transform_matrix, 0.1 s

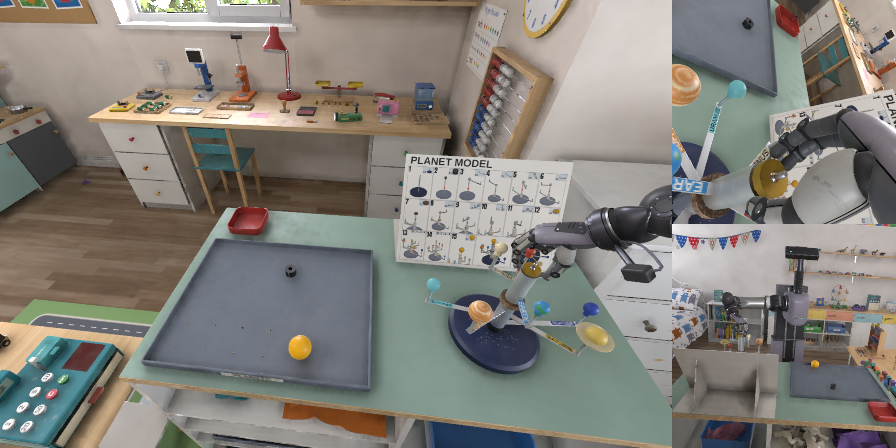R 435 -418 1029, -1 0 -100, 79 62 -1, 34, tips 12 16 104, 20 63 105, 5 62 105, -8 34 55. Base. Head -8 41. Camera 133 -15 1442, 75 -10 -65, -14 -99 0
matrix: -0.618 0.786 -0.008 0.435 0.786 0.618 0.001 -0.418 0.005 -0.006 -1.000 1.029; gripper: 0.034; thumb: 0.012 0.016 0.104; index: 0.020 0.063 0.105; middle: 0.005 0.062 0.105; ring: -0.008 0.034 0.055
base: 0.000 0.000 0.000
head: -0.139 0.714

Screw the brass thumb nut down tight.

matrix: -0.897 0.442 0.002 0.435 0.442 0.897 -0.001 -0.417 -0.002 0.000 -1.000 1.029; middle: 0.005 0.063 0.105; ring: -0.008 0.034 0.054
